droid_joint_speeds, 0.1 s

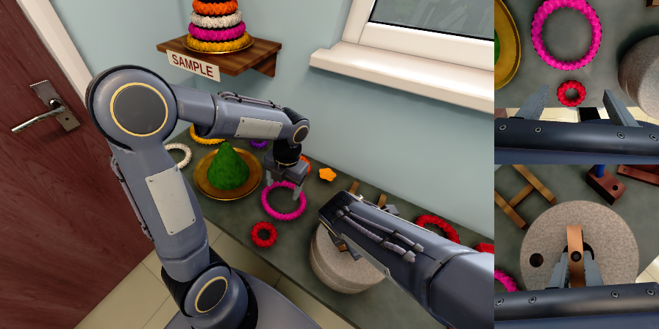R joints -70 34 -29 116 -38 49 107, 381 -40 141, 39 -30 -87, -61 -79 0, 19. L joints -7 11 4 111 -18 62 19, 385 189 178, 0 -8 -100, -1 -100 8, 79. Torso joints 523. Base. Camera 34 50 687, 53 41 -74, 62 -79 0

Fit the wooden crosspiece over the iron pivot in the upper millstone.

[0.00, 0.01, 0.00, 0.00, 0.00, -0.01, 0.00, 1.00, 0.00, 0.00, 0.00, 0.00, 0.00, -0.01, 0.00, 0.28, 0.002, 0.000, 0.000, 0.00]
